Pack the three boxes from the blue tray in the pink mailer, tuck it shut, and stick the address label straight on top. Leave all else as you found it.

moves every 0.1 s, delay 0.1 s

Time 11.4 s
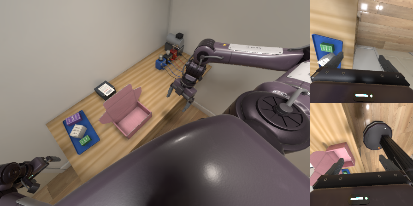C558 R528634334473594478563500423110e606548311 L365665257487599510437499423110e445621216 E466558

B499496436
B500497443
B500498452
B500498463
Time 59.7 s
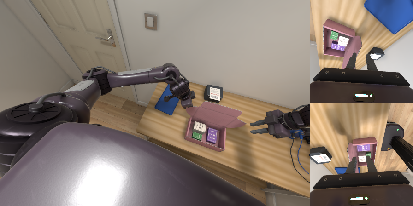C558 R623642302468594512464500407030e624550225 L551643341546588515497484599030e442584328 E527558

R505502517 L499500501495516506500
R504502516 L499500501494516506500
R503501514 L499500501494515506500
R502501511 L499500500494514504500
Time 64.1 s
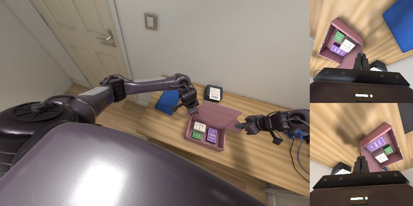C558 R618660311482594528415500447002e623562224 L556660335535593510472500596002e457590325 E527558

R494499497500518500500 L501500494500482500500
R493499498500518500500 L502500494499482500500
R493499498500518500500 L502500495499482500500
R493498499500518500500 L502500495500482500500e514504494
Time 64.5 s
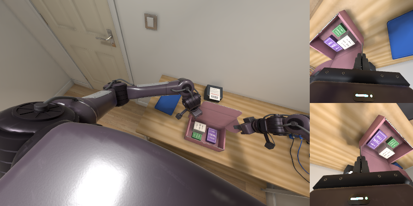C558 R615660310492594532403500476002e623564219 L558660333530593520443501582002e460595321 E527558

R493499499500518500500 L502500495500483500500
R493499499500518500500 L503500495500483500500
R493499499500518501500 L503500495500482500500
R493499500500518501500 L503500496499482500500
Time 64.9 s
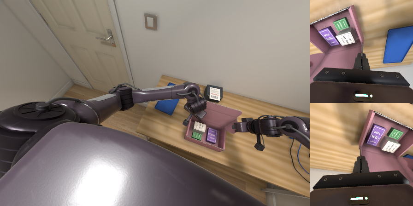C558 R613660310501594534400500501002e623565218 L559660331524593527425500566002e464597318 E527558

R493499500500518500500 L503500496500483500500
R492499499502517499500e499503503 L502501495502483499500
R492500497505516499500e500501498 L501502493504483498500
R491502494509514498500 L500503491508486496500
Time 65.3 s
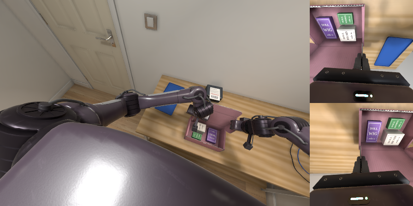C558 R611660310511593534404501528002e622567218 L561660329517592534410500543002e471600313 E527558

R492503493512510497500 L499504489511490495500
R493504492512506497500 L497505489511494495500
R494504492511503497500 L497505490511497495500
R494504493510501497500 L497505492510499495500
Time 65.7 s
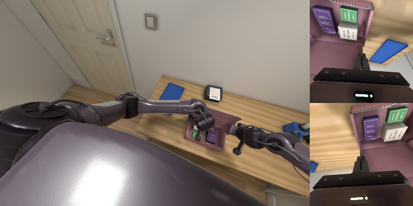C558 R608662307521586547409499542002e622568211 L561662326517585551405501530002e470601312 E527558

R495504494509500497500 L497505493509500496500
R495504494509499497500 L497505493509500497500
R495504494509499497500 L497505493509500496500
R496504494509499497500 L497505493509501496500
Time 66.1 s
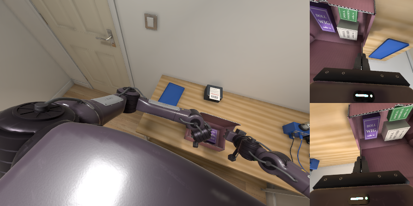C558 R607664304526575561409498542002e621569203 L559665322522574564404503529002e471596317 E527558

R496504495509499497500 L497505494509501497500
R496505495509500497500 L497506494509500497500
R496505495509500497500 L497507494510500496500
R496506495509499496500 L497507494511500496500
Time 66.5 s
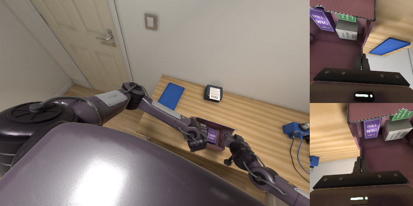C558 R606667302530564571409496542002e620573202 L558667320526563573405504530002e476592319 E527558

R496507495510499496500 L497508494511500496500
R496507494511500496500 L497509494512500496500
R496508495512500496500 L497510494513500495500
R496510495513500495500e488524511 L497511494514500495500
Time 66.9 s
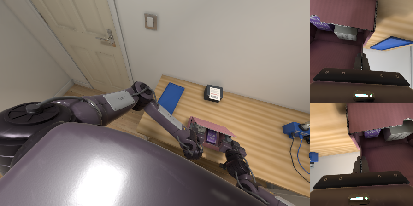C558 R606670300534550580409496541002e617579204 L558670318529549582405505531002e483590316 E527558

R496511495513500495500 L497512494515500495500
R497510496513500495500 L497512495514500495500
R497508497509500497500 L498509496511500496500
R498501499500500500500 L499501499502500499500
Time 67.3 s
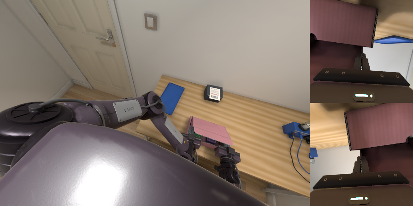C558 R605675298537529588409495540002e610592208 L557675317533528590406506532002e492593307 E527558

R499494502491499504500 L500494501492499503500
R500489505486499506500 L500490503487499505500
R500488506486500506520 L500490504486500505520
R499489505488500505500 L501491504488501505500
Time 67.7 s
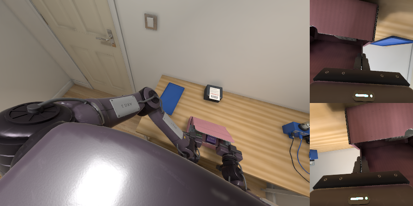C558 R605672299535542584409495541002e613587207 L557672318530540586405505531002e489591311 E527558

R499492503490499503500 L501493504491501504500
R499495502495500502500 L500496502495500502500
R500497500499500501500 L500498500498500500500
hold
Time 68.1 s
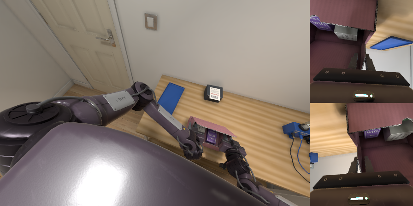C558 R605670300533554578409496541022e618579204 L558670318528551581405504530022e483590316 E527558

hold
hold
hold
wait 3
R499500500
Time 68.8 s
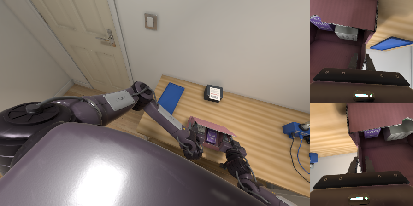C558 R606669300532553578409495541022e618579203 L558670318529551581405505531022e483590316 E527558

hold
R499499500
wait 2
R494491488 L495493489
R489482475e504487487 L491486478
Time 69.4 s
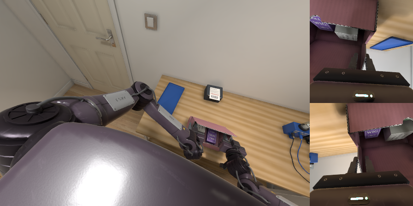C558 R606670300532553578409495541022e617579204 L558670318529551581405505531022e483590316 E527558

R485477465 L488480469
R485473463500498498524 L485478469500500500540
R492475467499493495500 L478481483496502501540
R501476475498487492500 L471484500492504501540
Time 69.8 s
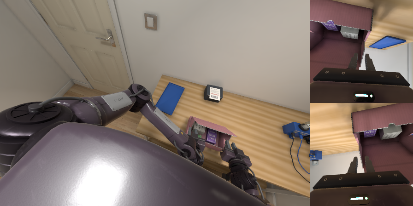C558 R600659285531554579408497538022e619568192 L552661306529553580405505531022e476593318 E527558

R504478481498485491500 L469488515489505500540
R503479483498484490500 L471491523487506499540
R501479484498484490500 L478493526486507499540
R501480484498484491500 L485495526486508499530
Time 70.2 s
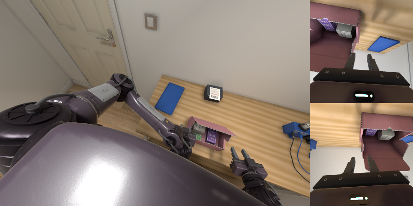C558 R602651277522553582402510519045e619557183 L541657311534564569408510537044e461587327 E527558

R500481487498484491500 L493498526486508498500e464469515
R499482490498484491500 L499500527486508497500e470472510
R497483493498485492500 L506503528487508496500
R496484495497485491500 L512505528487508495500
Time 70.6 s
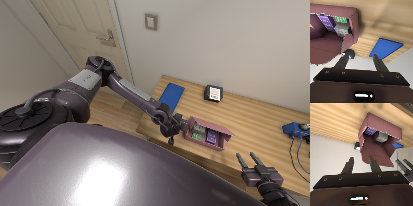C558 R602642272509553584403524495046e615544174 L538656323543576549413521544074e445573335 E527558

R494484497498484491500 L518507526487508495500
R493485499498484492500 L522508524488509494500e502494502
R491487502498484492500 L526509520489510494500
R490489505498484491500 L529510518489510493500
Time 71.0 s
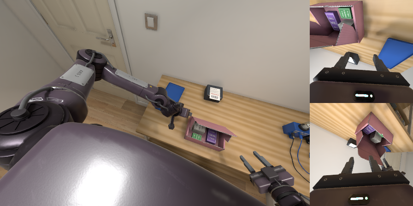C558 R600635270494557582413537469046e610534168 L547660336556579525423539550074e443569336 E527558

R488490508499484491500 L532512513489510493500
R487491510499484492500 L533513510490510493500
R485493513498484492500 L534512505491511492500
R484494515498484491500 L534512500491511492500e535514493
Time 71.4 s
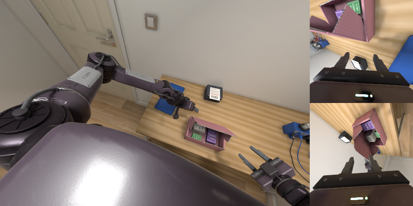C558 R596631274484559579426546450046e610534168 L560665341565576506434552553074e450572335 E527558

R482496518499484491500 L534512495492511492500e540515490
R481498521500484492500 L534512490493511492500
R479500525499484492500 L532512484493511492500
R478501526499485492500 L529511480493511492500
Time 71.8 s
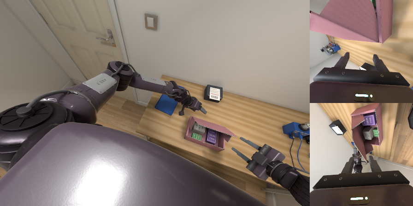C558 R588630282473564572447553434046e613539171 L576671340572567485450566556074e466579330 E527558

R478502525500486492500 L523508479495510493500
R481503522500489494500 L517505481497508494500
R488501513500494497500 L508502489498504496500
hold
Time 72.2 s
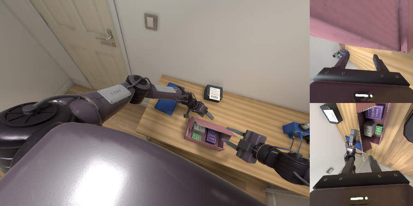C558 R580631293466567565469557424046e619550181 L587675331575557468467575556074e481587320 E527558

L498498499
hold
R498500499
hold
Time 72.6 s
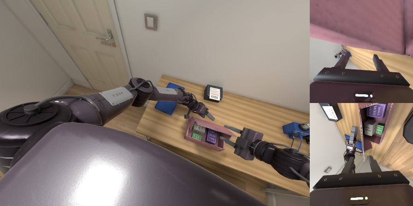C558 R579631294465568565470558424046e619551183 L588675331576556467468576556074e482587319 E527558

R497505503500500499500 L498501498
R492514508501500499500 L497503495
R489519512502500499500 L497504492
R489518514 L497504492
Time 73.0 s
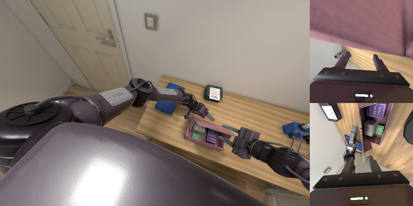C558 R578635296465568565471558424046e620554185 L588676330576556467468576556074e482588319 E527558

R490516515 L498503494500501500500
R491515515e503516521
R493511510 L498499498
R496504505
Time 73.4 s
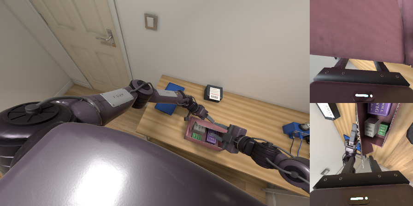C558 R574643302466567566471559425046e621562193 L588678327575556466468576556074e482589318 E527558

hold
hold
R499499499500500499460
R499500500500500500460
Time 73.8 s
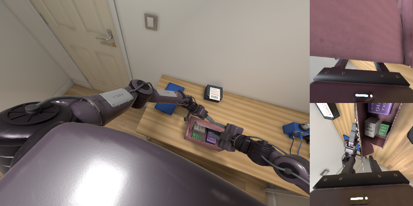C558 R573644304466567566471559425046e622563195 L587678327575556466468576556074e482589318 E527558

R498500500500500500460
hold
hold
R499499499500500500464
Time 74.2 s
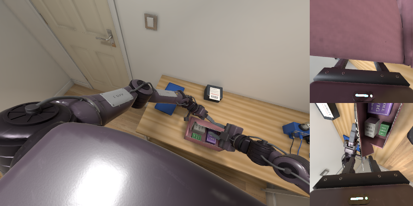C558 R573644304466567566471559425036e621563195 L587678327575556466468576556074e482589318 E527558

hold
hold
hold
hold
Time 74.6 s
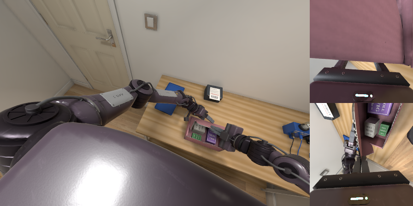C558 R573644304466567566471559425003e622563195 L587678327575556466468576556074e482589318 E527558

hold
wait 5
L498498499
hold
hold
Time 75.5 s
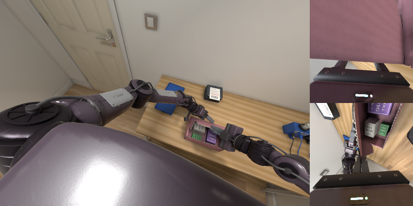C558 R573644304466567566471559425002e622563195 L587678327575556466468576556074e482589318 E527558

hold
R497501498507500497500
R497503496513500495500
R496505494516500494500
R496505495517500494500
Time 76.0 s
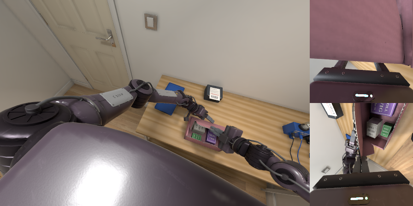C558 R572645303469560574474569433002e621564192 L587678327575556466468576556074e482589318 E527558

R497505496517500494500
R497505497517500494500
R498505497518500493500
R498505497518500493500 L498499498
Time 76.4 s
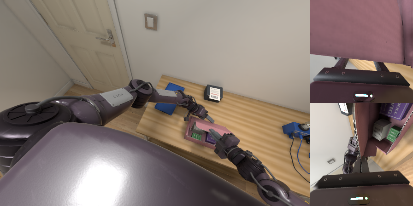C558 R572648301474543586482586452002e619570191 L587677328575556466468576556074e482589318 E527558

R498506497518500493500
R498506498518500493500 L498499498500500500500
R498507499518500493500
R498507499518500493500 L498499499500500500500
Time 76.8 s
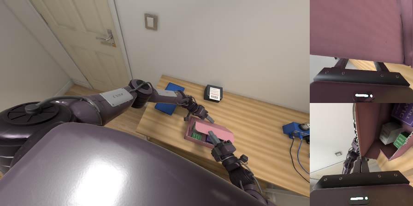C558 R571650300477524594490596473002e616577193 L587678327575556467468576557074e482589318 E527558

R498507500517500494500
R499507501517501494500e483531514
R499507501517501494500
R499507502517500494500
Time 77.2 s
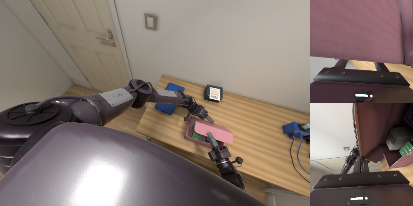C558 R571654299478500597500600500002e610590197 L587678328575557467468576557074e482589318 E527558

R499507502516500494500
R499506502515501494532
R499504501509501496500
hold
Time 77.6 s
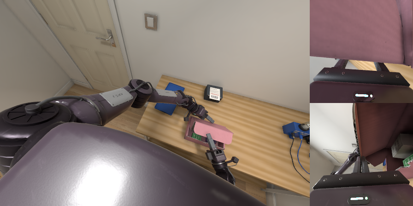C558 R571657300476478595510596525002e598604202 L587678327575557467468576557074e481589318 E527558

hold
hold
hold
R499501500499500500512
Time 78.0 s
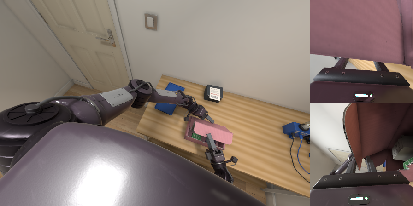C558 R571657300477476594511596527034e596605203 L587678327575557467468576557074e482589318 E527558

R499509501493500503500 L498498499501500500500
R499517501486500505500
R500518502484500506500 L498499498501501501500
R500515502483500506500
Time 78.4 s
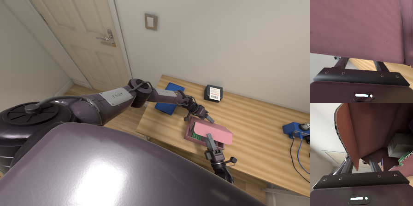C558 R572662300477487597506599514047e600602202 L587677328575557467468575558074e481588319 E527558

R500512502482500506500
R500511501482500506500 L498499498501501500500
R499511499483500507500 L498500498502502501500
R498511498483500507500 L498500498503502502500
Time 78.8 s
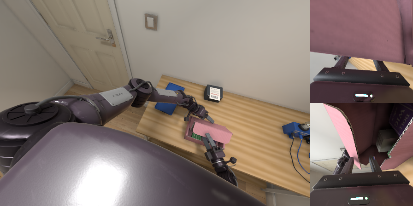C558 R572667300477510597496599489047e607594200 L587678327574558467468574560074e482588319 E527558

R498511497482500506500 L497500497505502502500
R498512496482500506500 L497501497506503502500
R498512496482501506500 L497501497507504503500
R497512495482501506500 L497501497507504504500
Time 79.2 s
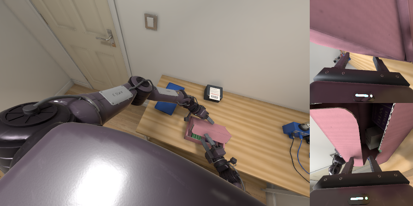C558 R571672299475532592486592464047e612587198 L587678327571563469469567567074e482585320 E527558

R497512496483500507500 L497502496508505504500
R498513497484500507500 L496504495509506504500
R499517497486500505500 L497505493511507505500e512489500
R499519497490500503500 L497506494512508507500
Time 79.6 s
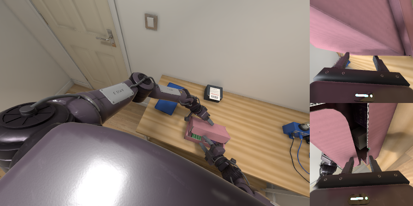C558 R570677296472549583479581445046e614584199 L587678326567569472470558576074e483583322 E527558

R497514494494500502500 L498509494511508507500
R496505489498501501492 L498512496509507505500
R496494480 L496514496
R496483474502500499500 L496515497503501502500
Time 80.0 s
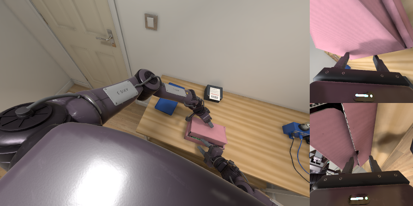C558 R569684292470556577476574437046e614585199 L587681325559578477475544586074e489579320 E527558

R501469478504499499500 L497514499
R507457488506499499500 L498511500
R515456505507500498500
R520460521507501498500 L497502501
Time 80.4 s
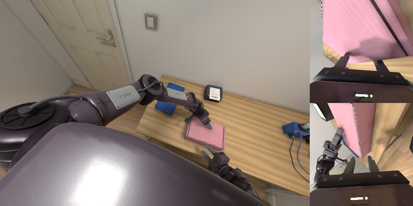C558 R570671284471553580477577441038e617575191 L587686325558579478476542587074e491582317 E527558

R522469533506502498500 L494488503
R523477539506502497500 L490470505501501502460
R522483543505502497500 L484456504500502503460
R522487544504503497500e502509520 L475454500500504505460e480458528
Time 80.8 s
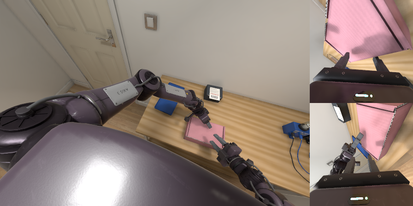C558 R581657299475545586479584450038e618571192 L584677326556580478476542588074e484573326 E527558

R522491544504504497500e502512524 L470455497500505506500e481456523
R522494545504504497500 L469457496499506507460
R521497545504504496500 L472463497499505507460
R521499546504504496500 L477470497499504506460
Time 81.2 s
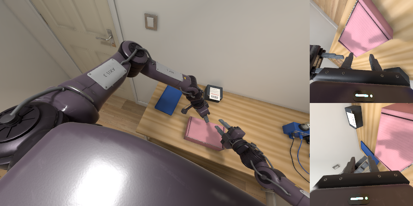C558 R590654317481541589480587455038e619575199 L573661325548584474478540589042e477559333 E527558

R520502546503504496500 L486483498499503503467
R520503546503504496500 L495494499
R519505545503505495500
R520506545503506494500e486517540 L499499500
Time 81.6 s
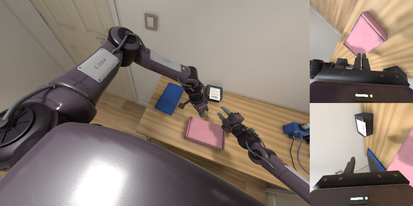C558 R600655337488537592483591461038e616583212 L567653324542586472479539590000e473552335 E527558

R519509545503507494500e481518544
R518510544504507494500e475519543
R515512536503507493500e473518541
R512510527502506494500
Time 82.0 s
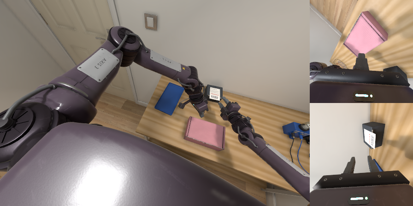C558 R609659358499533595488594468038e608591230 L567653324542586472479539590000e473552335 E527558

R506506514501504496500
hold
hold
hold
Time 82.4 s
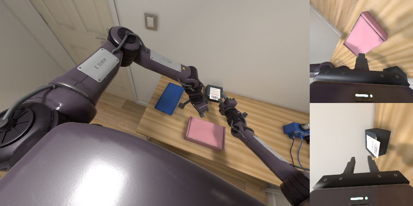C558 R613662365507530595492595470038e601595238 L567653324542586472479539590000e473552335 E527558

hold
hold
L499500500
L499500500
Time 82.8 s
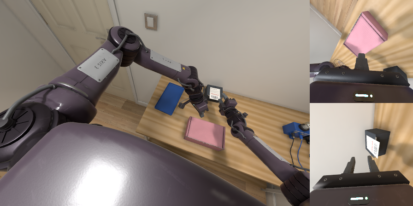C558 R613662365507530595492595470038e601595238 L567652324542586472479539590000e473552335 E527558

hold
hold
hold
R499503499e497506504 L499504499e504504499
R499512499e497514504 L499512499e504513499
